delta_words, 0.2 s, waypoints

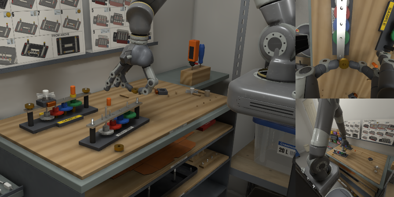R -33 371 1178, -5 100 4, -85 -6 52, 25, tips 0 -27 158, 30 101 174, 0 21 160, -30 101 174. Base. Camera 1375, 1 32 95, 100 -4 0

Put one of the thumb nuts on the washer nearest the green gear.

R right 7 down 5 near 7 tipaway 0 close 15t500503499i500500500m500496498r500500500 B500500501
